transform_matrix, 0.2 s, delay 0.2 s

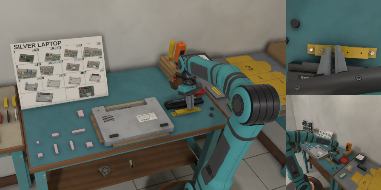R 409 -145 36, -34 -4 -94, -13 99 0, 8. Camera -431 733 994, 65 -45 -62, -50 -86 11
matrix: -0.931 -0.131 -0.339 0.409 -0.125 0.991 -0.040 -0.145 0.342 0.005 -0.940 0.036; gripper: 0.008

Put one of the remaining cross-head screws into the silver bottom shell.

matrix: -0.932 -0.131 -0.337 0.452 -0.125 0.991 -0.041 -0.091 0.340 0.004 -0.941 0.079; gripper: 0.000
